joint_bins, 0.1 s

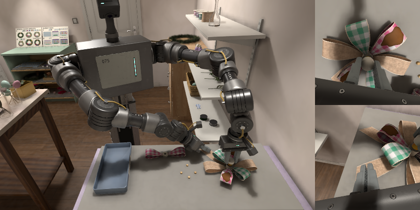R joints 78 -14 -112 68 -18 -12 -104, 525 281 36, 25 73 -64, 96 -11 25, 3. L joints 96 23 -115 59 -73 16 107, 647 306 76, 0 0 -100, -34 -94 0, 26. Torso joints 767. Base. Camera 1022 -162 688, -79 31 -53, 39 92 -4

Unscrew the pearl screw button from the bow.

128 128 128 128 128 128 128 15 129 129 127 130 129 128 172 43 127 128 128 128
